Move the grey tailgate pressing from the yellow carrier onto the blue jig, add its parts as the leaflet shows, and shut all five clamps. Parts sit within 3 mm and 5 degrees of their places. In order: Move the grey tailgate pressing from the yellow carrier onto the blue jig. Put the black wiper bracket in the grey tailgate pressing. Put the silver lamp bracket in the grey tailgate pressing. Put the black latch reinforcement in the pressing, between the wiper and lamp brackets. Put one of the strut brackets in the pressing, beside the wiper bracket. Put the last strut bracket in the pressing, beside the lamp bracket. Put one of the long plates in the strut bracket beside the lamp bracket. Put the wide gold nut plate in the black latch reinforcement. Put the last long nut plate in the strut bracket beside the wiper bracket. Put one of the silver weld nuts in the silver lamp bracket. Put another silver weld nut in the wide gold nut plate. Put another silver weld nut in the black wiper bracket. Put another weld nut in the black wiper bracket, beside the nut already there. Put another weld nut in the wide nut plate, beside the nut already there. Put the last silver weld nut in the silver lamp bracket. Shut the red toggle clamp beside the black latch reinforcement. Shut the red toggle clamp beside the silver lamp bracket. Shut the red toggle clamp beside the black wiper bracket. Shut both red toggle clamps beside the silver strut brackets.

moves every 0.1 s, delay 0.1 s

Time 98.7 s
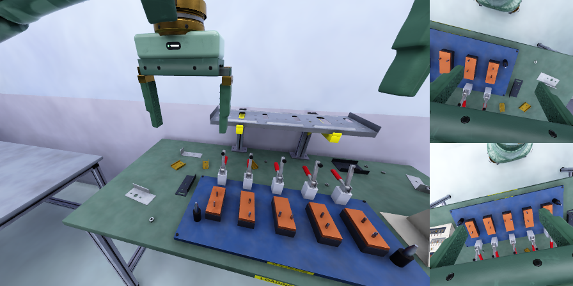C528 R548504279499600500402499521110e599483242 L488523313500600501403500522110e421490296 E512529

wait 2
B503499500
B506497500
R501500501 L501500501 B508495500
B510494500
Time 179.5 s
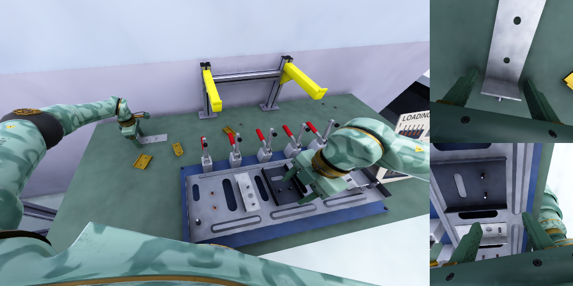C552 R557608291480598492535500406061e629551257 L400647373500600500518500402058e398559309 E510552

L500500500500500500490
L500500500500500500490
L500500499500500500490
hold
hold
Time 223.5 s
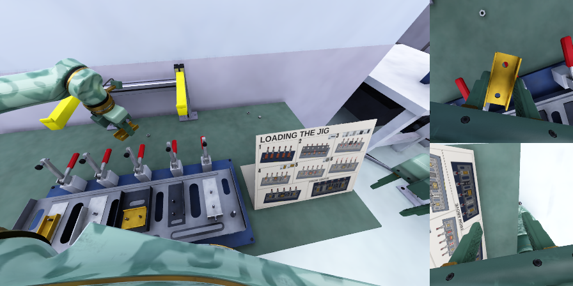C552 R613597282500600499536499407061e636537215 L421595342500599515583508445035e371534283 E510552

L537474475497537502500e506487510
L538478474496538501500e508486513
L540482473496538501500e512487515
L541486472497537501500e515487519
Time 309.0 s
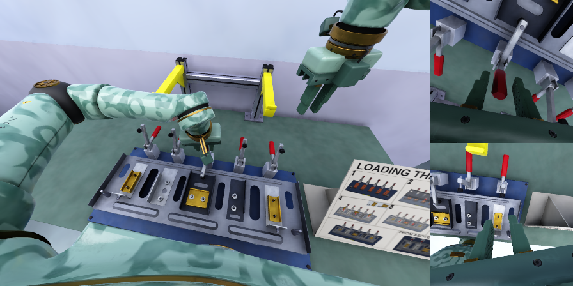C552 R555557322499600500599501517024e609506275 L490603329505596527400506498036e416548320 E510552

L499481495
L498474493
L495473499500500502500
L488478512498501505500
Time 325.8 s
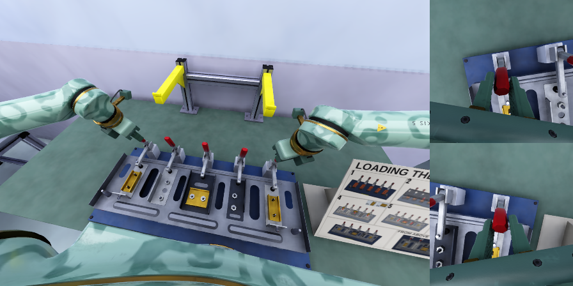C552 R555603316503596528598491520024e618532276 L426603342506596529583511446024e369545279 E510552

hold
hold
R501505500498499496512 L498502496499500503512
hold
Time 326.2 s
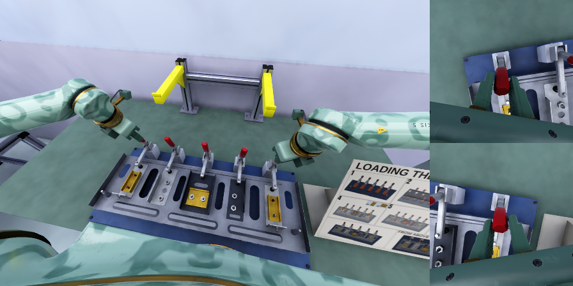C552 R555603316504596528598491520032e618532276 L426603341506596528583511446024e369544279 E510552

hold
R500499500
R500495498 L501496499
R500488496500500501500 L501489498500500500500
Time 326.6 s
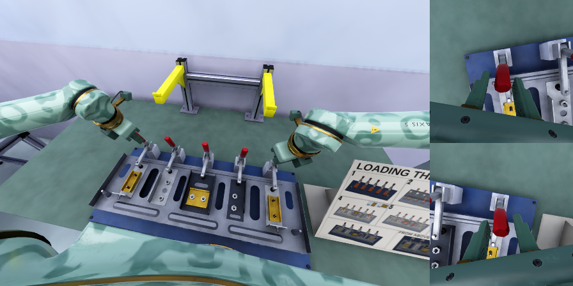C552 R555604316506596527597488521036e617531277 L426604340503596527583513446036e369545279 E510552

R499480494 L500481496500500499500
R499473492 L499474493
R500470490 L496470491
R503470488 L493469490
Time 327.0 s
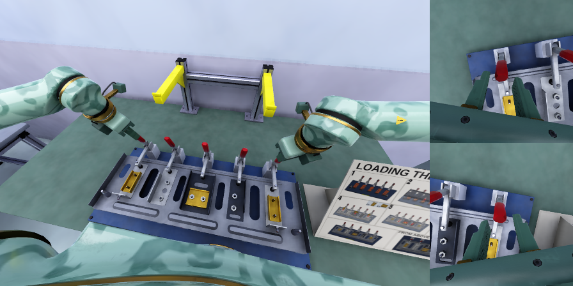C552 R555594313505596527597489521036e618527275 L426594338504596528583512446036e368542278 E510552

R509471485 L487470489
R516472480 L479472488
R520473477 L474473487
R520472478 L473473486500501500500
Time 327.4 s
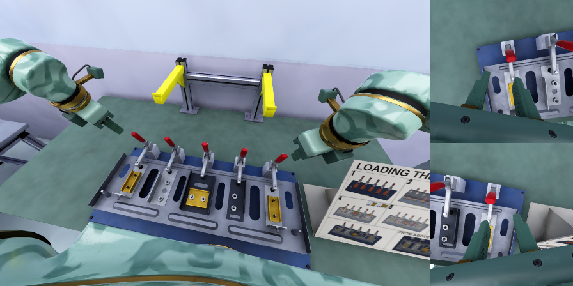C552 R560582306505596527597489521036e622521267 L418582333504596528583512446036e365538270 E510552

R518475481 L477475488
R514480485 L483479491500500500500
R508487490 L489486494
R503494496e501495494
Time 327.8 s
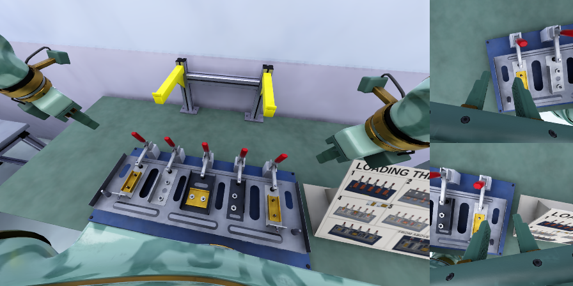C552 R567572299505596528597489521036e629518254 L409572329504596528583512446036e363534259 E510552

hold
hold
hold
hold
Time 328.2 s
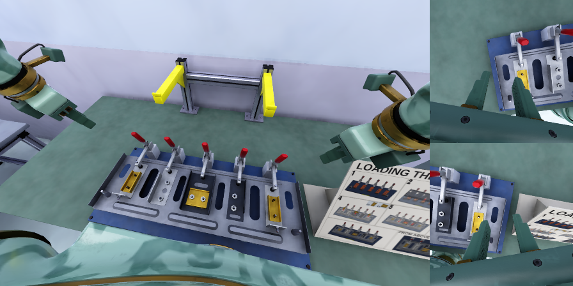C552 R567571298505596527597489521036e629517252 L409571328504596528583512446036e362533258 E510552

hold
hold
hold
hold
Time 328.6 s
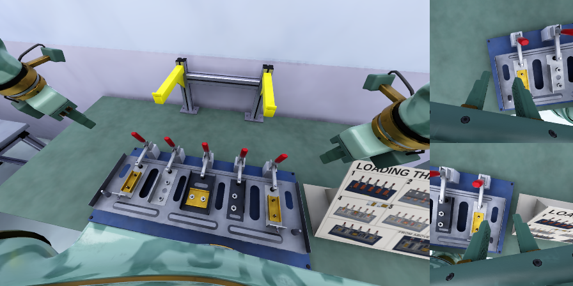C552 R567571298505596527597489521036e629517252 L409571328504596528583512446036e362533258 E510552

hold
hold
hold
hold
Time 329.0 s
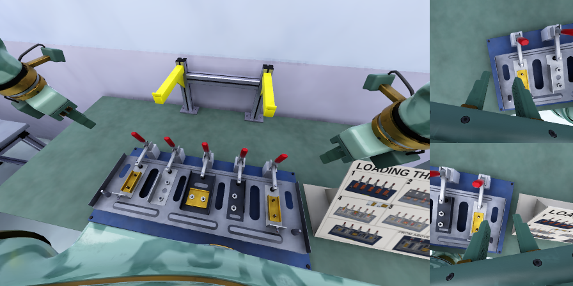C552 R567571298505596527597489521036e629517252 L409571328504596528583512446036e362533258 E510552

done
